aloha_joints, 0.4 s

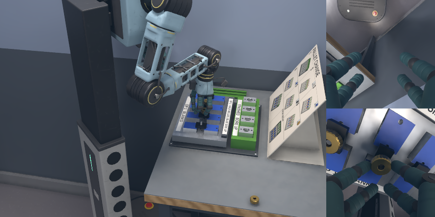R joints -28 2 -14 123 -1 -102 121, 237 -156 52, -13 4 -99, -30 -95 0, 26, tips 18 -20 131, 19 21 131, -19 12 128, -19 -11 128. L joints -15 43 -33 136 24 -97 -35, 242 183 104, 0 0 -100, -8 100 0, 52, tips 19 34 131, 19 -34 131, -19 -34 131, -19 34 131. Torso joints 938. Base. Camera -548 -1219 922, 42 72 -55, 85 -52 -3
[-0.255, 0.745, -0.580, 2.381, 0.426, -1.694, -0.609, 0.46, 0.019, 0.034, 0.131, 0.019, -0.034, 0.131, -0.019, -0.034, 0.131, -0.019, 0.034, 0.131, -0.481, 0.031, -0.252, 2.142, -0.021, -1.784, 2.117, 0.23, 0.018, -0.020, 0.131, 0.019, 0.021, 0.131, -0.019, 0.012, 0.128, -0.019, -0.011, 0.128, 0.938, 0.000, 0.000, 0.000]

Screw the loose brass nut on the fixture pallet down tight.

[-0.256, 0.745, -0.580, 2.382, 0.426, -1.694, -0.609, 0.46, 0.019, 0.034, 0.131, 0.019, -0.034, 0.131, -0.019, -0.034, 0.131, -0.019, 0.034, 0.131, -0.334, 0.370, -0.488, 2.135, 0.135, -1.799, 1.473, 0.30, 0.018, -0.026, 0.131, 0.019, 0.025, 0.131, -0.019, 0.023, 0.130, -0.019, -0.024, 0.131, 0.938, 0.000, 0.000, 0.000]
